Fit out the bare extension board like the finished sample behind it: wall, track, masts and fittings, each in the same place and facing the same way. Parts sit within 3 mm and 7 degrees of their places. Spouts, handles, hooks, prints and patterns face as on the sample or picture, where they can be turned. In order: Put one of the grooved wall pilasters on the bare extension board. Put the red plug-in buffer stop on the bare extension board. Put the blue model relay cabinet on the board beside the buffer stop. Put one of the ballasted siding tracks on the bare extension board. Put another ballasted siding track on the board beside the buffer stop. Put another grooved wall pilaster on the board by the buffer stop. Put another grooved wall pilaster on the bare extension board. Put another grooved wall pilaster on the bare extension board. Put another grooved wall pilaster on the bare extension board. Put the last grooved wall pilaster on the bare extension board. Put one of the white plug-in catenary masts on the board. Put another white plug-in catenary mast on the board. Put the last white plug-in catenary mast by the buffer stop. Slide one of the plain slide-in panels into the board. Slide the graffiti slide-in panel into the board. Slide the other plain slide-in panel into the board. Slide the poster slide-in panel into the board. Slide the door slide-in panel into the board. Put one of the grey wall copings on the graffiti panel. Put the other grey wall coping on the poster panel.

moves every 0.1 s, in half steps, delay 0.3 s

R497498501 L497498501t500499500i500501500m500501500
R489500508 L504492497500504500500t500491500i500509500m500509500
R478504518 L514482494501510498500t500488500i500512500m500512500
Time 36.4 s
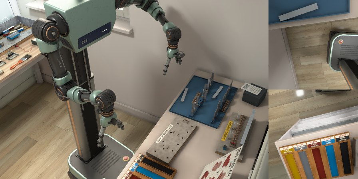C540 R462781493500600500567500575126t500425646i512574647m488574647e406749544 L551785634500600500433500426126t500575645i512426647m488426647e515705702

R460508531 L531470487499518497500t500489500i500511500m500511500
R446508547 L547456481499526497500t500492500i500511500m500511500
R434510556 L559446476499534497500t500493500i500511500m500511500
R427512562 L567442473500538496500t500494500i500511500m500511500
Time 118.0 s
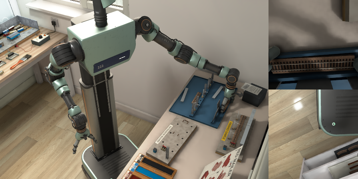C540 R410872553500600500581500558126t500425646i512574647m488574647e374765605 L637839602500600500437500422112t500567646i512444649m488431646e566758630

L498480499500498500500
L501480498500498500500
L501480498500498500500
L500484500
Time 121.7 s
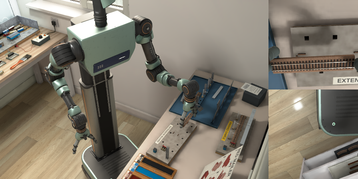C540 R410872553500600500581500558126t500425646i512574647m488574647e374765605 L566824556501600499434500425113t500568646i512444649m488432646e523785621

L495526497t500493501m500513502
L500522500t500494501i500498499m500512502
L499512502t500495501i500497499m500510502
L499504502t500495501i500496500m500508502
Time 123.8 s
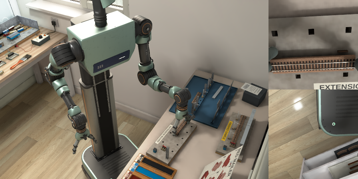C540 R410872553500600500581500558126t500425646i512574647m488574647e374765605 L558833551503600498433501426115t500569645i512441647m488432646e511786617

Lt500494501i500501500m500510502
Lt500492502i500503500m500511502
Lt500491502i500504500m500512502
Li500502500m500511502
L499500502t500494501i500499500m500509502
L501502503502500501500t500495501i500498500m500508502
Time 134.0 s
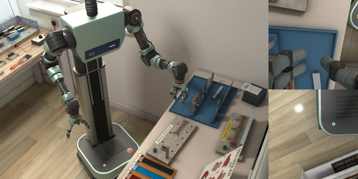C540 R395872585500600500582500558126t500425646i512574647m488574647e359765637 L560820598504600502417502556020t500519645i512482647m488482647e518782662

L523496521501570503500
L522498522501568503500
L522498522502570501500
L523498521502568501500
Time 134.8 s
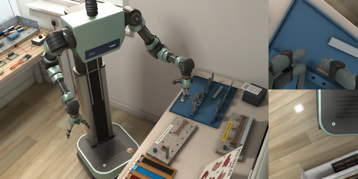C540 R395872585500600500582500558126t500425646i512574647m488574647e359765637 L571820607503600501504499600020t500519645i512482647m488482647e529775673

L523498521501570503500
L523498521500570500500
L523496521500568500500
L522496522502570501500
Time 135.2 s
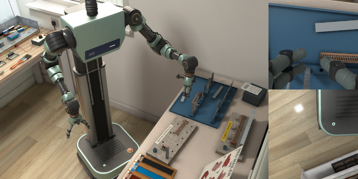C540 R395872585500600500582500558126t500425646i512574647m488574647e359765637 L576820611502600501553498585020t500519645i512482647m488482647e534771678

L522496520502568501500
L523496521500570500500
L523498521499570502500
L523498521499570502500
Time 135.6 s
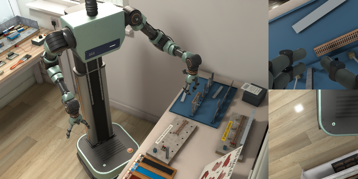C540 R395872585500600500582500558126t500425646i512574647m488574647e359765637 L581819616501600501588499548020t500519645i512482647m488482647e538767682

L523496521500568500500
L520496519500560500500
L517496515500554500500
L513498513500544500500
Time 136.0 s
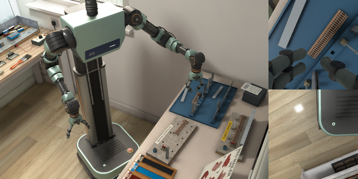C540 R395872585500600500582500558126t500425646i512574647m488574647e359765637 L587819620500600500600500498020t500519645i512482647m488482647e542762685

L509498509500534500500
L504498504500520500500
hold
hold
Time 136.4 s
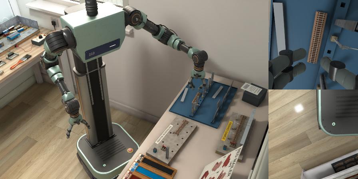C540 R396872585500600500582500558126t500425646i512574647m488574647e359765637 L591819623500600500591500459020t500519645i512482647m488482647e544759687

hold
hold
L497498501
L496498500
hold
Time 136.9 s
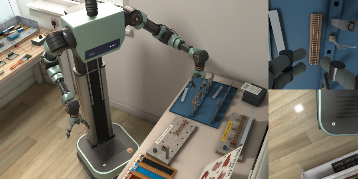C540 R395872585500600500582500558126t500425646i512574647m488574647e359765637 L592819624500600500587500451020t500519645i512482647m488482647e544759688

hold
hold
L498512499
L500530500
L500552500
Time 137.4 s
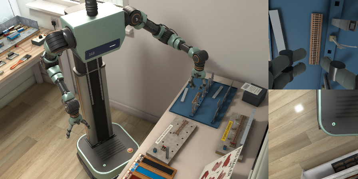C540 R395872585500600500582500558126t500425646i512574647m488574647e359765637 L591819624500600500587500451020t500519645i512482647m488482647e544759688

L498564499
L496562498
L498548499
L498534499
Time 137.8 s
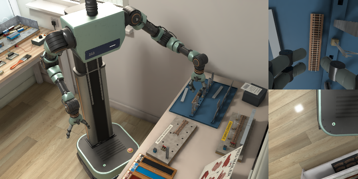C540 R396872585500600500582500558126t500425646i512574647m488574647e359765637 L592827624499600500587501451020t500519645i512482647m488482647e542762686

L497524501
L497512501
hold
hold
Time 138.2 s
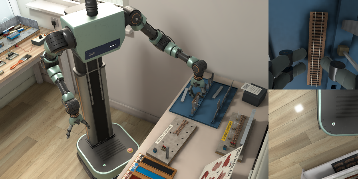C540 R395872585500600500582500558126t500425646i512574647m488574647e359765637 L591838624499600500587500451020t500519645i512482647m488482647e537768681

L498498499
Lt500497501i500505500m500505500
Lt500496501
Li500505500m500506500
Lt500495500i500506500m500506500
Lt500494500i500505500m500506500
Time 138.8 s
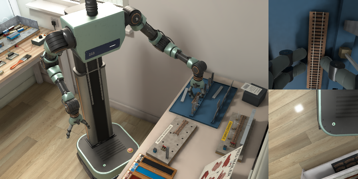C540 R395872585500600500582500558126t500425646i512574647m488574647e359765637 L591839624500600500587500451016t500518645i512484647m488484647e537768681

Lt500494500i500506500m500506500
Li500504499m500504499
Lt500494497i500505497m500506497
Lt500489495i500509496m500509496
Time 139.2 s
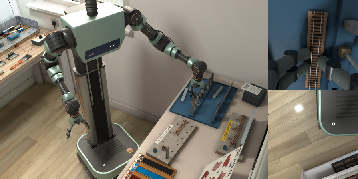C540 R395872585500600500582500558126t500425646i512574647m488574647e359765637 L591838624500600500587500451007t500513646i512489647m488489648e537768681

Lt500486492i500512494m500512494
Lt500486493i500512495
hold
hold
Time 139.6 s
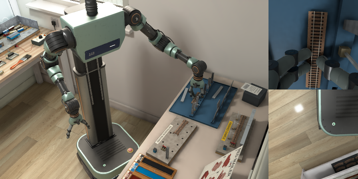C540 R395872585500600500582500558126t500425646i512574647m488574647e359765637 L591838624500600500587500451007t500513646i512489647m488489648e537768681

hold
L500490500
L500476500
L499454502
L499438502
L498428499
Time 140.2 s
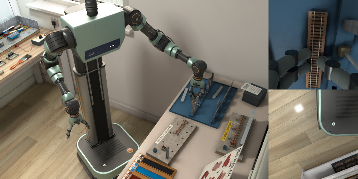C540 R395872585500600500582500558126t500425646i512574647m488574647e359765637 L591837624500600500587500451007t500513646i512489647m488489647e537768681

L498430499
L498446499
L497464501
L498480499
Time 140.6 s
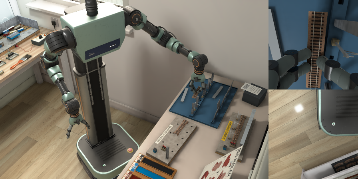C540 R395872585500600500582500558126t500425646i512574647m488574647e359765637 L592824624500600500587500451007t500513646i512489647m488489647e541763685

hold
hold
hold
B501496500
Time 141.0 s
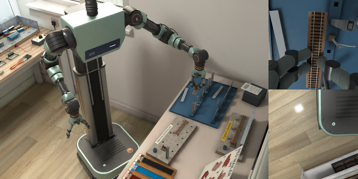C540 R396872585500600500582500558126t500425646i512574647m488574647e359765637 L592818624500600500587500451007t500513646i512489647m488489647e545758688

B503484500
B505468500
L490494493 B508455500
B509448500
L494494495501500498500 B509448500
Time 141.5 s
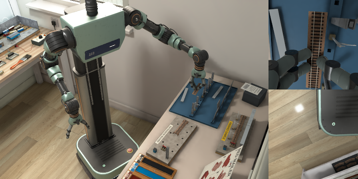C540 R394872584499600500582501558126t500425646i512574647m488574647e358765635 L591819623499600499587500451007t500513646i512489647m488489647e543758686

B507456500
R505496507 B506468500
B503486500
hold
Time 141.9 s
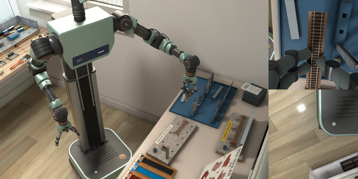C540 R376873566500600500582500558126t500425646i512574647m488574647e339765617 L572817605500600500587500451007t500513646i512489647m488489647e524758668

hold
hold
hold
hold
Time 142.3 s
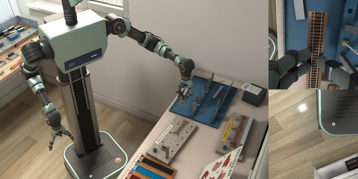C540 R373872563500600500582500558126t500425646i512574647m488574647e337765614 L569818601500600500587500451007t500513646i512489647m488489647e522758666

hold
hold
hold
hold
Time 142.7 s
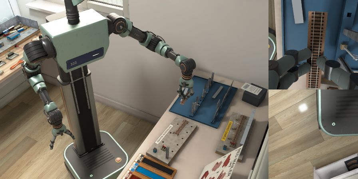C540 R373872563500600500582500558126t500425646i512574647m488574647e337765614 L569818601500600500587500451007t500513646i512489647m488489647e522758666

L491500482
L483502462500502500500
L473504437500504500500
L465506418500504500500
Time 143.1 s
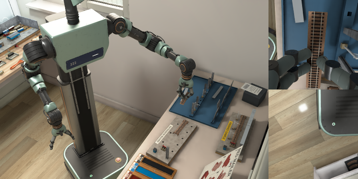C540 R373872563500600500582500558126t500425646i512574647m488574647e337765614 L569818602500600500587500451007t500513646i512489647m488489647e522758666

L459508403501504498500
L455510397501504498500
L455510397500506500500
L455510397500506500500
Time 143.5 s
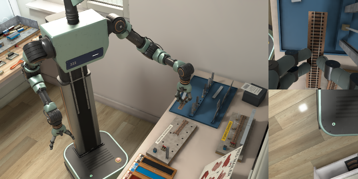C540 R373872563500600500582500558126t500425646i512574647m488574647e337765614 L563820587500600500586500449007t500513646i512489647m488489647e515771647

L456510395500504500500
L457510398500504500500
L457508398500506500500
L458508401501506498500
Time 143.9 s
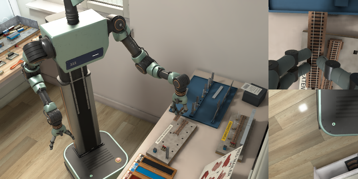C540 R373872563500600500582500558126t500425646i512574647m488574647e337765614 L555822567499600500584500446007t500513646i512489647m488489647e507776629

L459508403501504498500
L460510409498504499500
L470512434
L479516456498502499500
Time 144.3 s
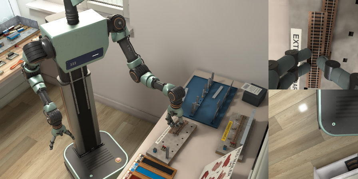C540 R373872563500600500582500558126t500425646i512574647m488574647e337765614 L546824546499600501582501443007t500513646i512489647m488489647e499775608

L490520479
L497520496
L501512503
hold
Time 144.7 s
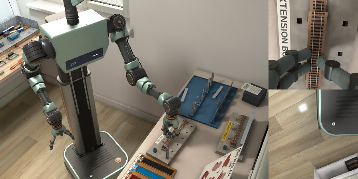C540 R373872563500600500582500558126t500425646i512574647m488574647e337765614 L539828530500600501581501441007t500513646i512489647m488489647e495770595

hold
hold
hold
hold
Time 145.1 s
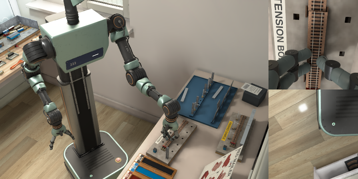C540 R373872563500600500582500558126t500425646i512574647m488574647e337765614 L539831529500600500581500441007t500513646i512489647m488489647e494770595

hold
L501498503
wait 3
L497502501499500502500
L496506500500500504500
L497504501
L499500502500500500500
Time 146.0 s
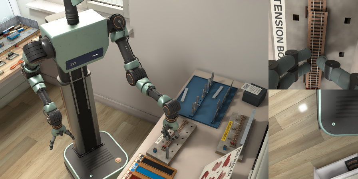C540 R373872563500600500582500558126t500425646i512574647m488574647e337765614 L539831529500600500581500441007t500513646i512489647m488489647e495770595

hold
hold
L497500501
L497504501
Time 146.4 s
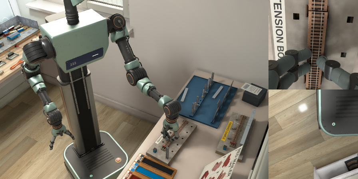C540 R373872563500600500582500558126t500425646i512574647m488574647e337765614 L539832529498600500581502441007t500513646i512489647m488489647e495769595

L497504501501500503500
L499504502
L501504503
L501504503
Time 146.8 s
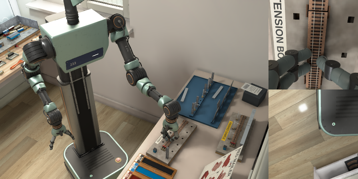C540 R373872563500600500582500558126t500425646i512574647m488574647e337765614 L539833529498600500581502441007t500513646i512489647m488489647e495769595

L499502502
hold
hold
Lt500487494i500510495m500510495
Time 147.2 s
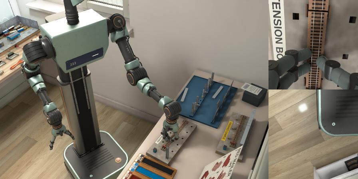C540 R373872563500600500582500558126t500425646i512574647m488574647e337765614 L539834529497600501581503441007t500513646i512489647m488489647e496769594

Lt500495497i500503497m500504497
Lt500503499i500496499m500496499
Lt500506500i500494500m500494500
Lt500507500i500493500m500493500
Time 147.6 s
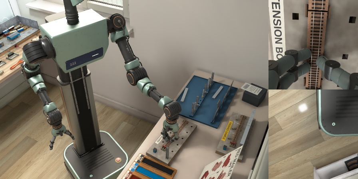C540 R373872563500600500582500558126t500425646i512574647m488574647e337765614 L539834529497600501581503441007t500513646i512488647m488488647e496769594

Lt500507501i500496500
Lt500505501i500498500m500498500
Lt500502500
L499494502t500499500
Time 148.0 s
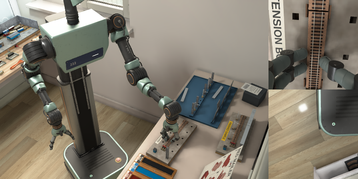C540 R373872563500600500582500558126t500425646i512574647m488574647e337765614 L539834529497600501581503441020t500519645i512482646m488482647e496769594

L499486502
L499476502
L499466502
L499464502
